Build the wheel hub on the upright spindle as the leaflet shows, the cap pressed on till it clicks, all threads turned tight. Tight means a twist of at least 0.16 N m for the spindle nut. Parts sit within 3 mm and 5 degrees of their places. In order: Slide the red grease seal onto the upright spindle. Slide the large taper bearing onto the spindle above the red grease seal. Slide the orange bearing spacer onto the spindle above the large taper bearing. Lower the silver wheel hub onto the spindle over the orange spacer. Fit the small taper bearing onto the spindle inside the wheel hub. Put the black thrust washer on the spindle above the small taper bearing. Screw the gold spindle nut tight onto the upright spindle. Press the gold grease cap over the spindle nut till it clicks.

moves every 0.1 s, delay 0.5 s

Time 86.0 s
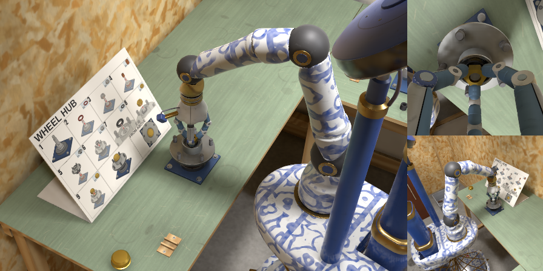C547 R491813539501600500517500599022t500481647i517509646m483509646e556710511

R501499501500554500500
R501499501500544500500
R501499501500532500500
R500499501500517500500
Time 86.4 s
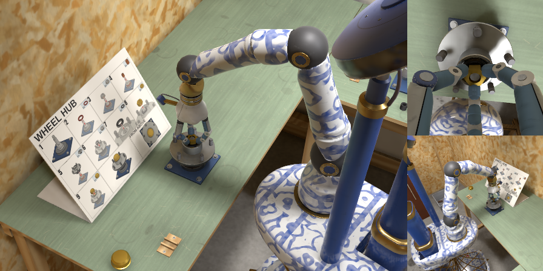C547 R491813539501600500578499563022t500481646i516509646m483509647e555710510

hold
hold
R501498500t500508496i490495495m511495495
R501498500500496500500t500503499i497498499m504498499
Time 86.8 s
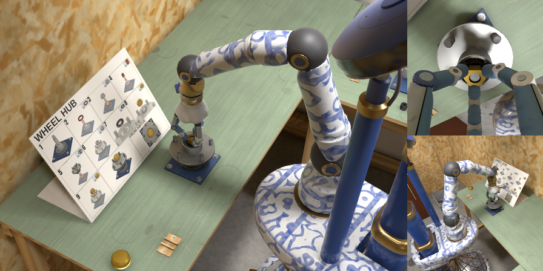C547 R491813539501600500599499486022t500481646i516510646m482509647e555710509

R501498500500486500500t500499500i501500500m499500500
R501498500501474500500t500499500i501501500m499501500
R500499500501459500500t500499500i502501500m499502500
R500500500500447500500t500498500i502501500m499502500
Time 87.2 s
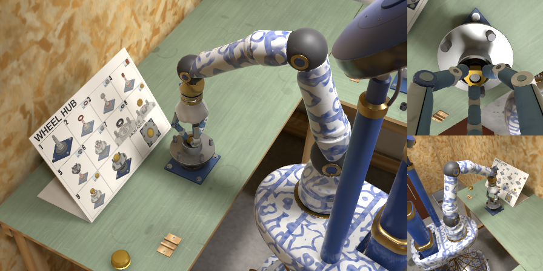C547 R491813539501600500597499476022t500482646i515510646m482509647e554710508

R500500500500443500500t500496499i505502499m497503499
R500500500500442500500t500496499i504501500m498503499
R501500500500442500500t500497499m499502499
R500500500500441500500t500499500m500501500
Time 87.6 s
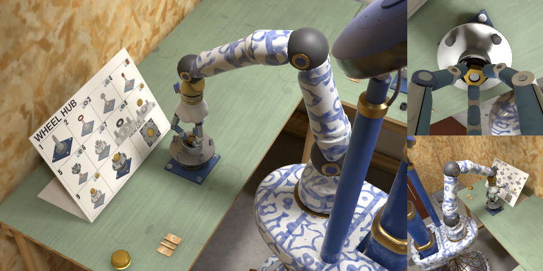C547 R491813539501600500600499504026t500479647i517511647m480509647e555710509

R500499500500442500500
R500500500500442500500
R500500501500441500500
R500500501500441500500
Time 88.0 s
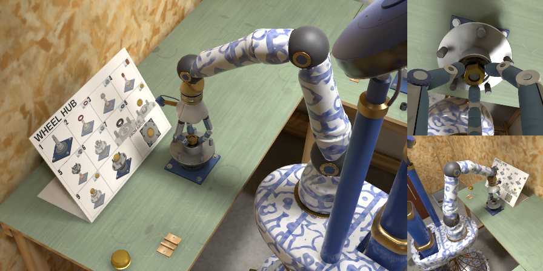C547 R491813539501600500563499578035t500475646i521513646m477512647e555710510

R500500500500442500500
R500500500500442501500
R500499500500442501500
R500499500501442500500
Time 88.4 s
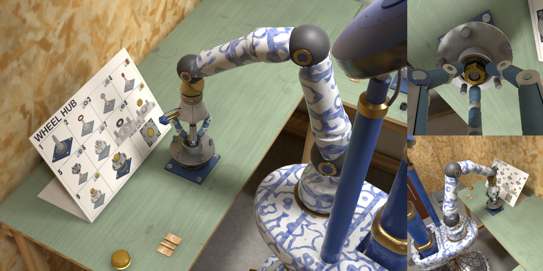C547 R491813539501600500492500600035t500474646i521513647m477513647e556710512

R500500500501442500500
R500500500500442500500
R500500500500442500500
R500500500500441500500
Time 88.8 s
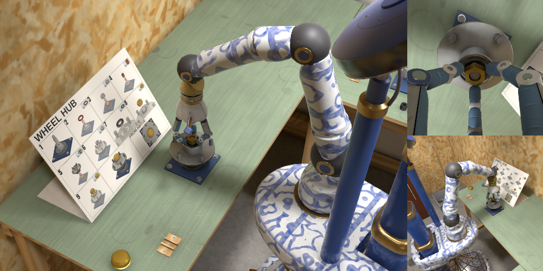C547 R491813539500600500413500549035t500474646i521513647m477513647e557710513

R500500500501441500500
R500500500501442500500
R500500500500442500500
R500500500500444500500t500502500i497498500m503499500
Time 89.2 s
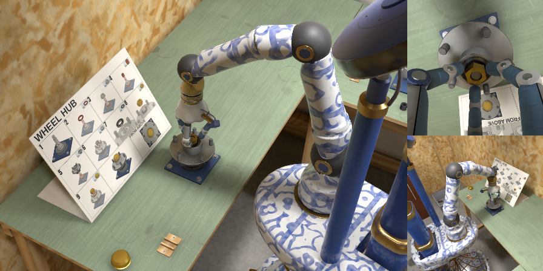C547 R491813539500600500406500465035t500474646i521513647m477513647e557710515

R500499500500453500500t500508500i495497500m507496500
R501499500500466500500t500510500
R500500500500482500500t500504501i495497500
R500500500500496500500t500500499i497498498m504498498
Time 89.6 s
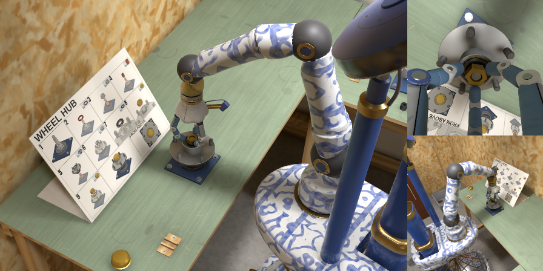C547 R491813539501600500467500406035t500474646i522513647m477513647e558710516

R500500500500511500500t500504497i492495496m509495495
R500500500500525500500t500507496i490494494m512494494
R500500501500541500500i490495495m511494495
R501500501500553500500
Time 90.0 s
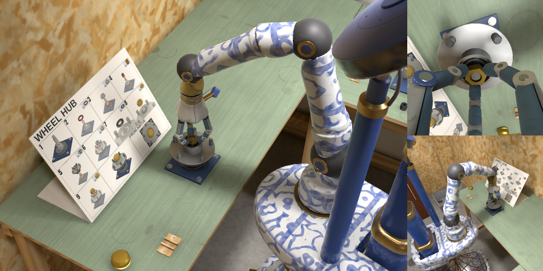C547 R491813539501600500527499404025t500481647i518511647m481511647e558711518

R500499500500558500500t500507497i488495495m511493495
R500499500500559500500t500508497i487494494m512492494
R500499501500559500500t500509496i485494493m514492493
R500499501500558500500
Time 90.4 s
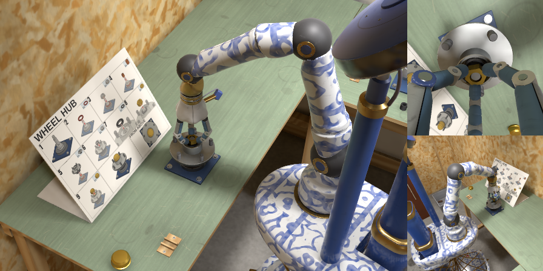C547 R491813539501600500504500400024t500481646i518509646m483510646e558711518

R500499501500558500500m513492493
R500499501499559500500
R499499501499559500500
R499499501500559500500
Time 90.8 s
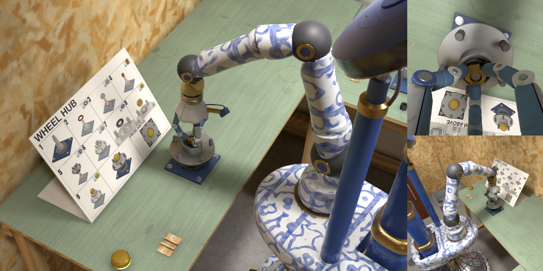C547 R491813539501600500427500432023t500482646i518509646m483510646e558710516

R500499501500559500500
R500499501500559500500
R500499501500559500500
R500499501500558500500
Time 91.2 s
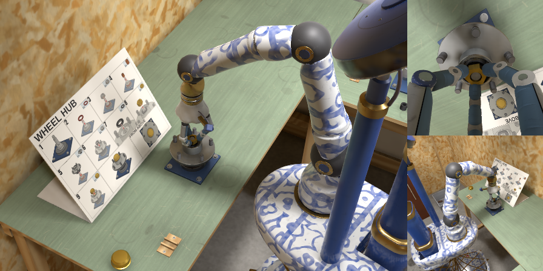C547 R491813539501600500401501512023t500481646i518509646m483510646e557710514

R500499501500559500500
R500499502500559500500
R500499501500558500500
R500499501500559500500i486496494m513495494
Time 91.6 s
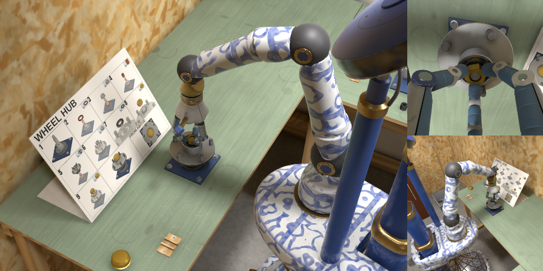C547 R491813539501600500446501584023t500481646i517509646m483509646e556710513

R500499501500559500500
R500499501500559500500
R501499501500559500500
R501499501500556500500
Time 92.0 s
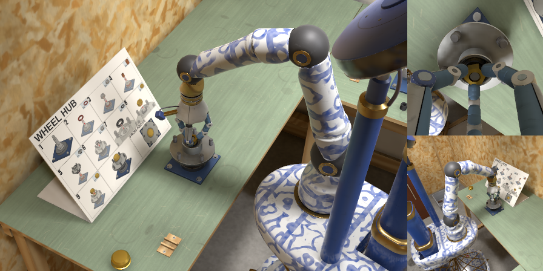C547 R491813539501600500519500598023t500480646i517509646m483508646e556710511

R501499501500546500500
R500499501500534500500t500510496i488494494m515495493
R500499501500519500500
hold
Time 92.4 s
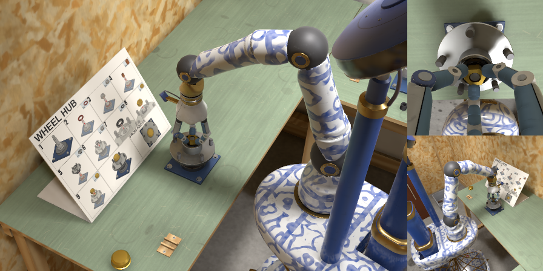C547 R491813539501600500592499539023t500481646i516510646m482508646e555710510

hold
R501498501500498500500t500507497i491495496m512495495
R501498501500496500500t500502499i497498499m504498499
R501498501500486500500t500499500i501500500m500501500
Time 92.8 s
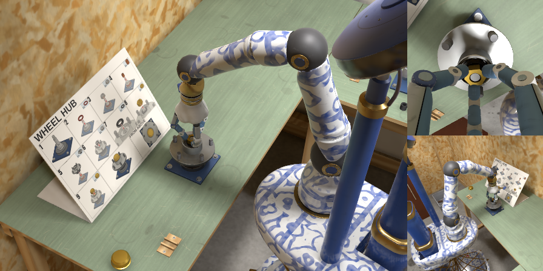C547 R491813539501600500598499478023t500482646i516510646m482509646e555710509

R501498500501473500500t500499500i501501500m499501500
R500499500501458500500t500499500i502501500
R500500500500446500500t500498500i503501500m499501500
R500500500500441500500t500497500i503502500m497502500
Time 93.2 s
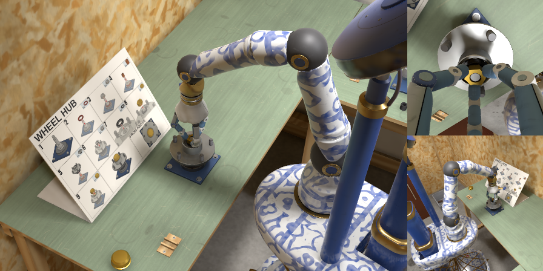C547 R491813539501600500597499477023t500481646i516510646m481509647e555710508

R501500500500440500500t500497499m498502499
R501500500500440500500
R500500500500440500500i501500500m500501500
R500500500500440500500t500500501i502500500
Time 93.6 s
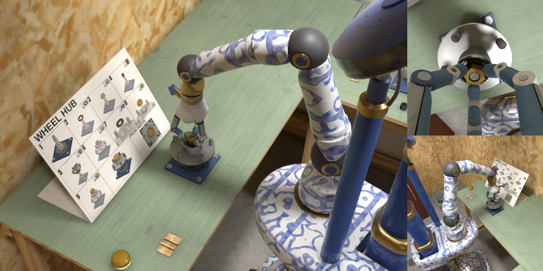C547 R491813539501600500597499525028t500479646i518511647m479510647e555710509

R500500500500440500500t500499501
R500500500500441500500
R500500500500440500500
R500499500500440500500
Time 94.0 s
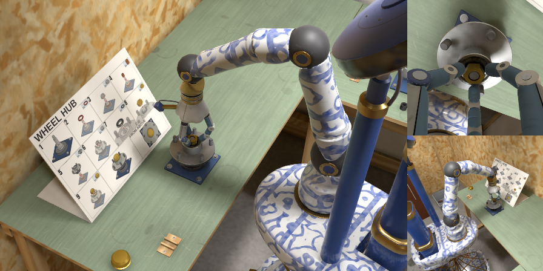C547 R491813539501600500552500586033t500476646i520513647m477512646e556710511

R500499501500440500500
R500500500500440500500
R500500500500441501500
R500500500500441501500
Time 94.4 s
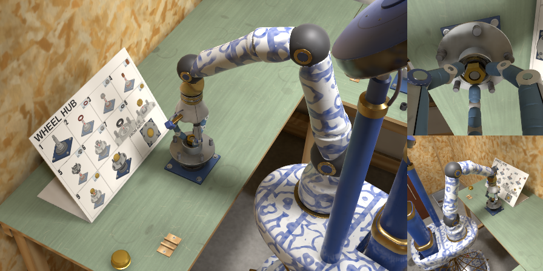C547 R491813539501600500466501594035t500475646i522513647m477512647e556710512

R500500500501440500500
R500500500501440500500
R500500500500440500500
R500500500500440500500
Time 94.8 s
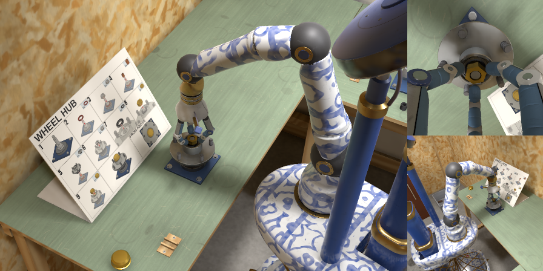C547 R491813539501600500402501521035t500475646i522513647m477512647e557710514

R500500500500440500500
R500499500501440500500
R500500500501443500500t500502500i498499500m503499500
R500501500500453500500t500508500i493496500m508496500
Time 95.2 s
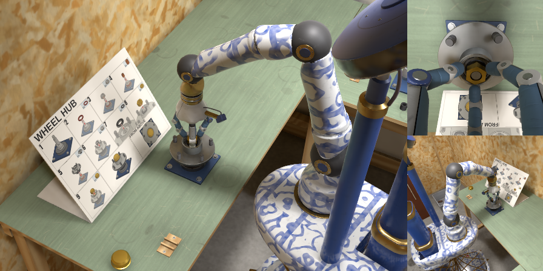C547 R491813539501600500422500437035t500475646i522513647m477512647e558710515

R500501500500466500500t500505500i497498500m504498499
R500500500500481500500t500509496i488493494m512493494
R501500500500495500500t500517490i476486484m525486484
R500500501500511500500t500527482i465480471m536480471
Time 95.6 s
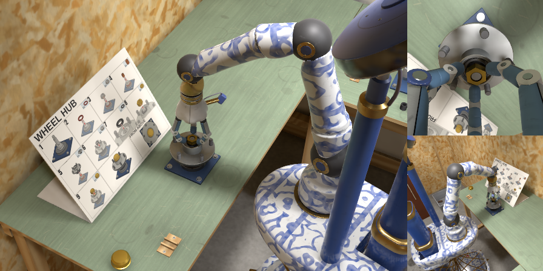C547 R491813539501600500499500400035t500475646i522513647m477512647e558710517

R500499501500525500500t500528481i464479469m537479468
R500499500500540500500t500527482i465479470
R500498500500552500500
R500498500500557500500t500526483m536480469
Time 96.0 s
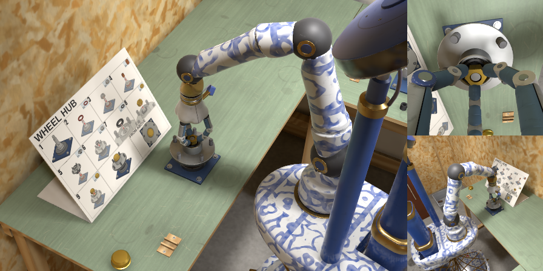C547 R491813539501600500541500409023t500482645i517510646m482509646e558711518

R500498500500558500500
R500498501500558500500
R500498501500558500500
R500498501500558500500
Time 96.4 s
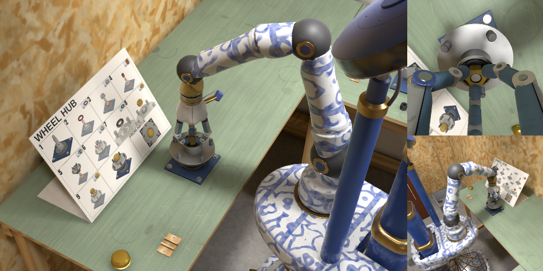C547 R491814539501600500497500400020t500483644i516509645m484509645e558711518

R500498501500558500500
R500498501500557500500t500527483i463481470m534479470
R500498501500558500500
R499498501500558500500
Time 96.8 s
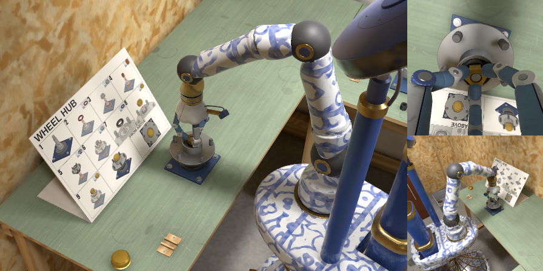C547 R491814539501600500422501437020t500483644i517509645m484510645e557710516

R499498501500558500500
R500498501500558500500
R500498502500558500500
R500498502500558500500
